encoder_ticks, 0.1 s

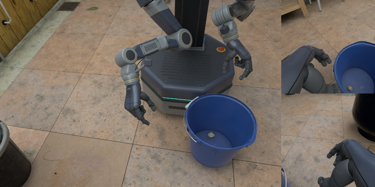R joints -67 36 93 107 5 -78 -13, 497 -109 356, 10 56 -82, 98 -19 -1, 34, tips 15 13 125, 16 81 126, 7 44 74, -10 40 66, -21 39 59. L joints -6 -40 -32 143 -58 -90 105, 259 199 381, 40 -17 -90, -25 -97 7, 52, tips 15 -13 125, 23 -80 126, 6 -80 125, -10 -40 66, -21 -39 60. Torso joints 63. Camera 959 21 1020, -63 -21 -74, -21 97 -10
1288,2462,3101,3260,2105,1165,1905,34,15,13,125,16,81,126,7,44,74,-10,40,66,-21,39,59,1975,1592,1685,3678,1388,1027,3245,52,15,-13,125,23,-80,126,6,-80,125,-10,-40,66,-21,-39,60,63

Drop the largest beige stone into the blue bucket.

1288,2462,3102,3260,2105,1165,1905,34,15,14,125,16,81,126,7,43,73,-10,40,66,-21,40,59,1974,1589,1686,3676,1387,1030,3249,52,15,-13,125,23,-80,126,6,-80,126,-10,-40,66,-21,-39,59,63
